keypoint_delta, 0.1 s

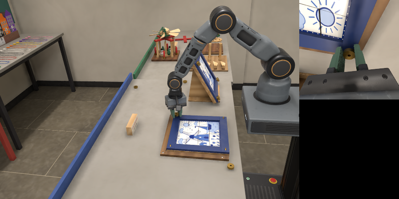R 72 730 1104, 0 100 0, -97 0 -23, 25. Base. Camera 775, -4 50 87, 100 9 0

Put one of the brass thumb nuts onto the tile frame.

R500499500473500484523500515 B500500500
